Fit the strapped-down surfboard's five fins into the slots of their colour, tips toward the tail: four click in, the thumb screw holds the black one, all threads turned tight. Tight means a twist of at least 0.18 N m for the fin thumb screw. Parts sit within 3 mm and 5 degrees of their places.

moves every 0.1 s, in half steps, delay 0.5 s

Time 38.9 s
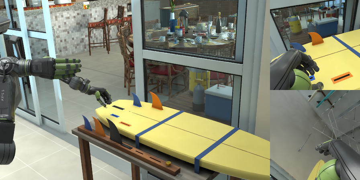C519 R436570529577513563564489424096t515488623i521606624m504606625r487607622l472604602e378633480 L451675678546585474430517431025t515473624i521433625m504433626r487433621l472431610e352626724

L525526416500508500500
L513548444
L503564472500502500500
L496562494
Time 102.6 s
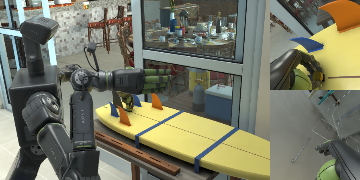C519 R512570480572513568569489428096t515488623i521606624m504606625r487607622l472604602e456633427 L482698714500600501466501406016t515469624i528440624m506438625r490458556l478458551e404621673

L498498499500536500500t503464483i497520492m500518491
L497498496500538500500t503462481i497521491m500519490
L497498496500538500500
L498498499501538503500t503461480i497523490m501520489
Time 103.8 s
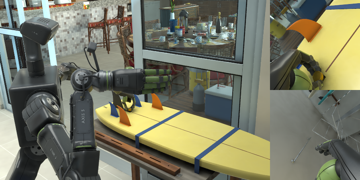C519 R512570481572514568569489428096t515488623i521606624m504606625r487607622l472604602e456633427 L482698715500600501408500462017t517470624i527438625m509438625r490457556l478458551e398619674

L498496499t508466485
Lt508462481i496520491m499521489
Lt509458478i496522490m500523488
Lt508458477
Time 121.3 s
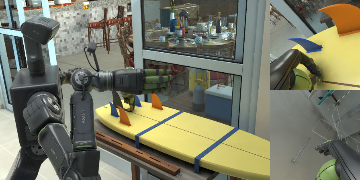C519 R512570480573513567569489428096t515488623i521606624m504606625r487607622l472604602e456633427 L486699713501600500480500402000t515457621i523451622m507435626r490457556l478458551e408627670

Lt498507499i501496499m500495499
Lt498515501i502488501m499493498r500501502l500501501
Lt497517502i501486503m499494498r500502506l501502505
Lt498517503i501488503r500501505l500502504
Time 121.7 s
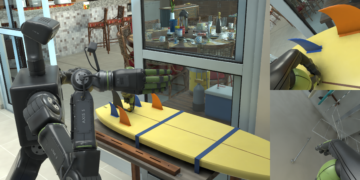C519 R512570480573514567569489428096t515488623i521606624m504606625r487607622l472604602e456633427 L486699713501600500480500402000t516456621i521448623m506436627r490457556l478458551e408627670

Lt500506502m500502500r500501503l501503504
L495498502500498500500t501500501i500497500m500505500r500502503l500501504
L487498504500496500500t501496500m500505500r500502504l501500504
L484498505m500503500
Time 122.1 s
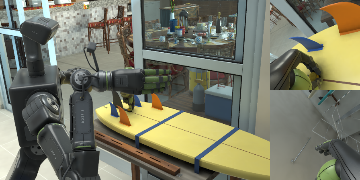C519 R511570480573513568569489428096t515488623i521606624m504606625r487607622l472604602e456633427 L485699713500600500481500402018t516467622i524441623m507428626r490458557l478458551e408627670

Lt500499500r500500502
L496496500r500499501l500500501
L497496501r500499501
Lr500499501
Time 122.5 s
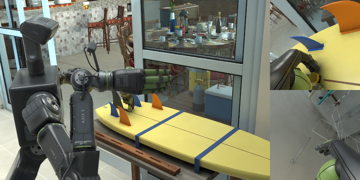C519 R512570480573513567569489428096t515488623i521606624m504606625r487607622l472604602e456633427 L484699713500600500482500402033t515478624i524432625m506428625r490460561l479461556e408627670

hold
hold
Lt500496500i500504500m500505500
hold
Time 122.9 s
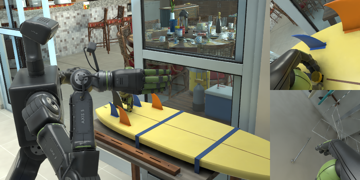C519 R512570480573513567569489428096t515488623i521606624m504606625r487607622l472604602e456633427 L482699714500600500483500401029t515475624i524431625m506431625r490460565l479461559e406626671

Lt500496500i500504500m500505500
Lt500501500i500504500m500505500
Li500504500m500500499
Li500502500m500500499
L499496497t501486497i499505498m500507497r500500499l500500499
Lt503470489i497513495m499515494r500500497l500500497
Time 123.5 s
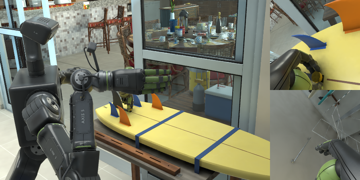C519 R512570480573513567569489428096t515488623i521606624m504606625r487607622l472604602e456633427 L482699714500600500483500401024t515473624i524434625m506434625r490460566l479461560e406626671

Lt503470489i497514495m499516494l501500497
L499496497502500501500t503468487i497515494m499516493r500500497
L498496499i498516494m499517492r500500497l501499498
Lt503468486l501500498
Lr500500497l500500498
Lr500500497l500500498
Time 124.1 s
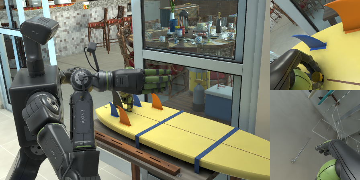C519 R512570480573513567569489428096t515488623i521606624m504606625r487607622l472604602e456633427 L482699714500600500483500401019t515471624i524437625m506436625r490460565l478461559e406626671

hold
Lr500499497l500499498
hold
hold
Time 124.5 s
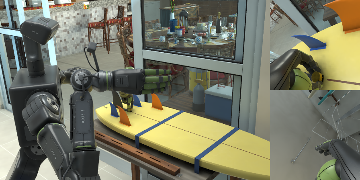C519 R512570480573513567569489428096t515488623i521606624m504606625r487607622l472604602e456633427 L483699714500600500483500401018t515470624i524438625m505437625r490460561l479460556e407626671

L498496499500514500500r499499499l500499498
L498496499500530500500
L498496499500540500500t504464483i496517493m500519490r499499499
L498496499500542500500t503465484m501518491r500498499
L498496499500542500500
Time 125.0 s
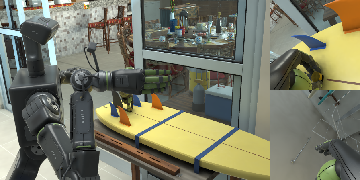C519 R512570480573513567569489428096t515488623i521606624m504606625r487607622l472604602e456633427 L483699714500600500483500401017t515470624i525439625m505437625r490459558l479460553e407626671

L498496499500540500500t501461480i497520492m501519490
L502496496500536500500t499456476i497523490m499520489
L502496496500534500500t497457476
L498496499500532500500t497458477i495521491m502520489
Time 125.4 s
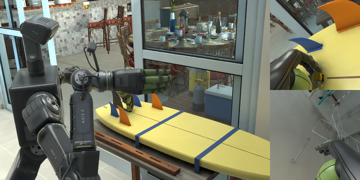C519 R512570480573513567569489428096t515488623i521606624m504606625r487607622l472604602e456633427 L482699714499600500465500406017t517470624i524438625m504438625r490458556l478458551e403625672

L498494504501528498500t497460478i492513494m505522488
L500496504500524500500
L495496504500518500500
L493496505500510500500
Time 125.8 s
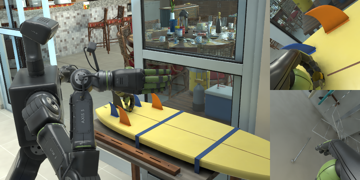C519 R511570480573513567569489428096t515488623i521606624m504606625r487607622l472604602e456633427 L482699714499600500440500420014t521469623i525439625m502440624r490457556l478458551e399623673

hold
Lt498460477i498512494m497525486
hold
L497498501500500500500
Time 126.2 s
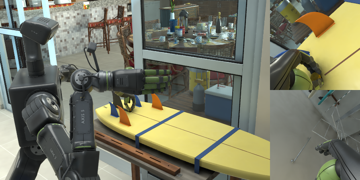C519 R512570480573513567569489428096t515488623i521606624m504606625r487607622l472604602e456633427 L483699713500600500424500435012t519467623i524444623m507436625r490457556l478458551e398622673

L497498501t497461478i498511495m498526485
Li499507497m499527484
hold
Lt500466483i499505498m498524487
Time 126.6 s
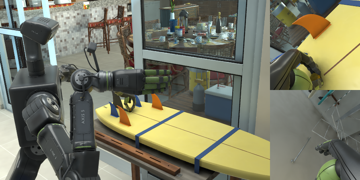C519 R512570480573513567569490428096t515488623i521606624m504606625r487607622l472604602e456633427 L483699713500600500421500439012t519467623i523444623m507436625r490457556l478458551e398622673

Lt498485495i499502500m500511496
Lt500501500i500499500m501500500
Lt500503500i500497500m500498500
Lt500504500i500495500m500496500
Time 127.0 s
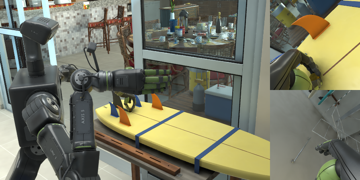C519 R512570480573513567569489428096t515488623i521606624m504606625r487607622l472604602e456633427 L484699712500600500421500439010t516466623i522448621m506436625r490457556l478458551e397622673

Lt499507500i501488502m500494499r500502504l500501503
Lt498507501i501485503m500496500
Lt498506501i501484503m500499500r500502507l501502506
Lt499501501i500494502r500500504l500501503
Li500500501m499502500r500500504
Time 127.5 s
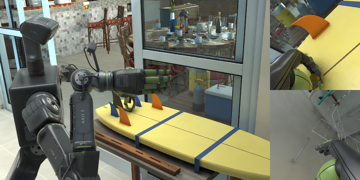C519 R512570480573513567569489428096t515488623i521606624m504606625r487607622l472604602e456633427 L484699713500600500421500439015t517470623i523446622m507434626r490457556l478458551e398622673

Lr500500502l500500502
L495496502r500500502
L493494505500498500500r500500502
L493494505l501500502
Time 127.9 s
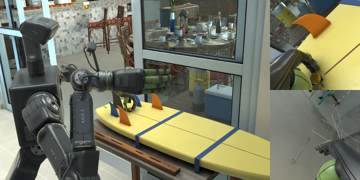C519 R512570480573513567569489428096t515488623i521606624m504606625r487607622l472604602e456633427 L483699713500600500421500439033t515477624i524429625m507430625r490459561l478460555e397622673

Lr500501501
Lr500501501
hold
hold
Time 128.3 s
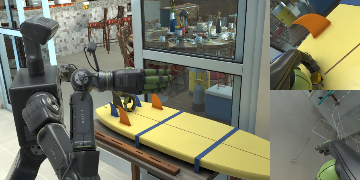C519 R512570480573513567569489428096t515488623i521606624m504606625r487607622l472604602e456633427 L483699714500600500421500438030t515476625i523431626m506431625r490459564l478461558e397622673

hold
L499498497500470500500e502514496
L498498499500440500500e511530492
L498498499502422501500
L500496500502412501500
L501496498501404498500
L498496499500400500500
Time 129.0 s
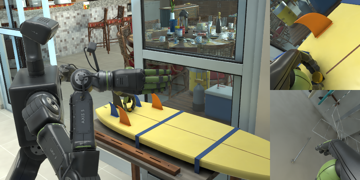C519 R512570480573513567569489428096t515488623i521606624m504606625r487607622l472604602e456633427 L482699714500600500422500438030t515476625i523431626m506431625r490460566l479461559e397621673

L498496499500400500500
L499498497500402500500
L499498497500414500500
L500498496499450502500
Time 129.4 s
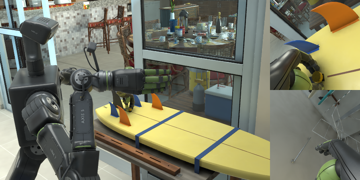C519 R512570480573513567569489428096t515488623i521606624m504606625r487607622l472604602e456633427 L482699714499600500463499407030t515476625i523431626m506431625r490460566l479461559e402628671

L499496497
hold
hold
L496498498t500494500i500505500m500505500
